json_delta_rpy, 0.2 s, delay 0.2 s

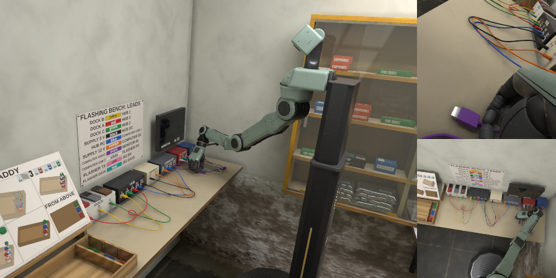R 644 -148 -2, -9 -7 -99, 6 100 -7, 0, tips 22 47 130, 25 64 131, 8 53 90, -14 48 80. Base. Camera -286 1391 817, 47 -83 -31, -85 -51 7

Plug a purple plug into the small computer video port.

{"arm": {"thumb": {"thumb_x": -0.1, "thumb_y": 2.1, "thumb_z": -1.0}, "index": {"index_x": -0.1, "index_y": -2.0, "index_z": -0.9}, "middle": {"middle_x": 0.0, "middle_y": 0.0, "middle_z": -3.0}, "ring": {"ring_x": 0.0, "ring_y": 0.0, "ring_z": -3.1}}}
